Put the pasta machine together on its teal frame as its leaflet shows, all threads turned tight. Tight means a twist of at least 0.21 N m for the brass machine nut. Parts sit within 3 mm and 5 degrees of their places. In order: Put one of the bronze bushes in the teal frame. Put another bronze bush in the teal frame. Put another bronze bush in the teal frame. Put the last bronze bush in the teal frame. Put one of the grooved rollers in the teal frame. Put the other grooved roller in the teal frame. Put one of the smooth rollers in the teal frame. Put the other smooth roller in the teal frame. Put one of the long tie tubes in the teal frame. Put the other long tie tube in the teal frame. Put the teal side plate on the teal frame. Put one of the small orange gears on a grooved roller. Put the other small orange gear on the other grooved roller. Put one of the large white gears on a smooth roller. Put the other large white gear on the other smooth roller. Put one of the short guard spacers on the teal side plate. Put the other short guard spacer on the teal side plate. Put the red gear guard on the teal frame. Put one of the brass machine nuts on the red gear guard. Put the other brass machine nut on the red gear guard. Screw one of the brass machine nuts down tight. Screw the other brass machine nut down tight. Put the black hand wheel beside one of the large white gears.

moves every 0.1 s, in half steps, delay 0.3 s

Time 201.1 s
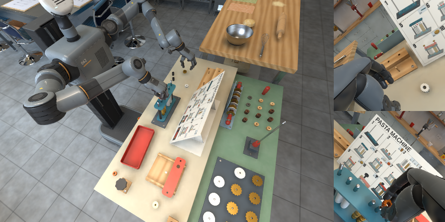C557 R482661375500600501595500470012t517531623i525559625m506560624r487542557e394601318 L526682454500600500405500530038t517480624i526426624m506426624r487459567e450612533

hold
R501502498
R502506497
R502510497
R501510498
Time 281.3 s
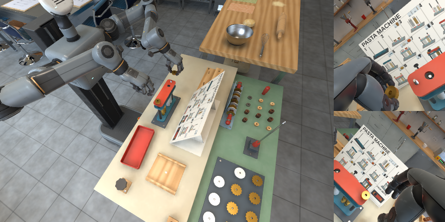C557 R464632361499600500596501473043t517517624i526576625m506577625r487540567e366587314 L501657413500600500407500538021t516474623i525435624m506438624r487458557e467612513

L494506487
L498510496499502502500
L500508500
hold
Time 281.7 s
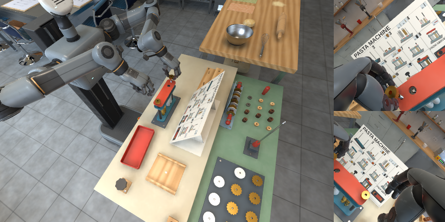C557 R464632361499600501596501473043t517517624i526576625m506577625r487540567e366588314 L498656404500600500409500542021t516474623i525435624m506438624r487458557e470613507

hold
hold
L499504502
L498508503
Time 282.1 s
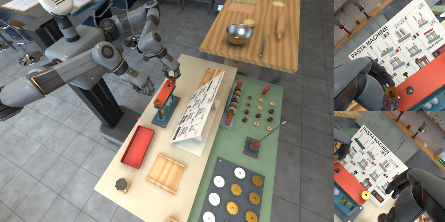C557 R464632361499600501596501473043t517517624i526576625m506577625r487540567e366588314 L498657404500600500410500543021t516474623i525435624m506438624r487458557e470613507

L499508502
L500506500
L500506500
L500506500
hold
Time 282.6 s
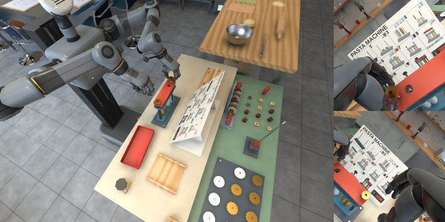C557 R464632361499600501596501473043t517517624i526576625m506577625r487540567e366588314 L498659405499600500410500543021t516474623i525435624m506438624r487458557e470614507

hold
hold
L500504500
L500510500
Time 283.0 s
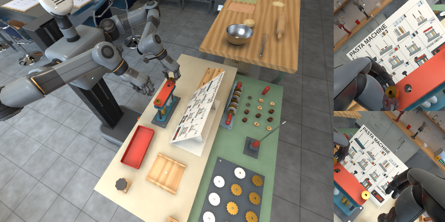C557 R464632361499600501596501473043t517517624i526576625m506577625r487540567e366588314 L498660405499600500410500543021t516474624i525435624m506438624r487458557e470615507

hold
L500502500
hold
hold
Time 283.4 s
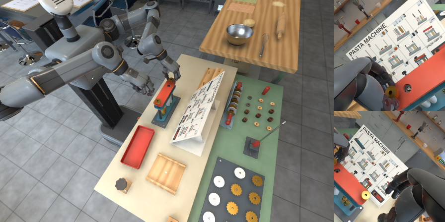C557 R464632361499600501596501473043t517517624i526576625m506577625r487540567e366588314 L497661405499600500410500543021t516474624i525435624m506438624r487458557e470615507

R502504501500494500500t500503500i500499500m500499500
R506510502500486500500t500507499i500497500m500497499r500500499
R509516504500478500500t500502500i500499500m500499500r500500501 L500500500
R513520506500472500500t500499500m500499500r500500501
R515524507500468500500e502506497
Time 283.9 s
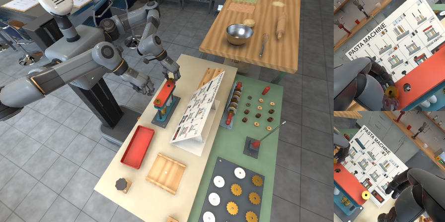C557 R465633361499600500597501476041t517518624i526576625m506576625r487540567e366588314 L497661405500600500410500543021t516474624i525435624m506438624r487458557e470615507

R515526507500464500500
R516526505501464498500r500500499
R516526505501464498500
R513524506500464500500
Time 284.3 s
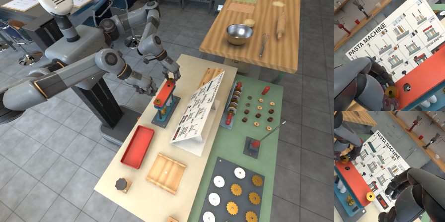C557 R468638362499600500600501499039t517519623i526575625m506575624r487540567e367590313 L497661405500600500410500543021t516474624i525435624m506438624r487458557e470615507

R513524506500464500500
R515524507502466501500
R513522506502466501500
R513520506501464498500e519508500
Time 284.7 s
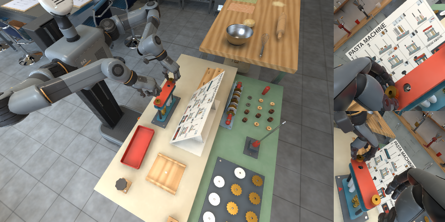C557 R471643364499600500596501526039t517519623i526575625m506575624r487540566e370593312 L497661405500600500410500543021t516474624i525435624m506438624r487458557e470615507

R511522505501464498500e521508501
R511520505500464500500
R511520505500464500500
R511518505500464500500
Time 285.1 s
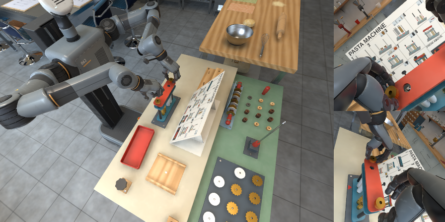C557 R474648365500600501586500551039t517519623i526575625m506575624r487540566e374595312 L497661405500600500410500543021t516474624i525435624m506438624r487458557e470615507

R509518504500464500500
R508518505500464500500
R508518505500464500500
R508518503500466500500
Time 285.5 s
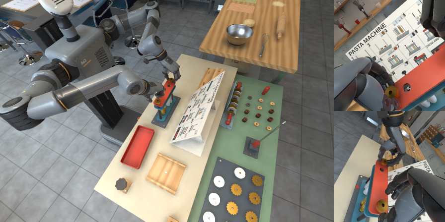C557 R476652366500600500568500573039t517519623i526575625m506575624r487540566e381600312 L497661405500600500410500543021t516474624i525435624m506438624r487458557e470615507

R504518500500472500500e524512506
R502524501500484500500
R500530500
R498522499
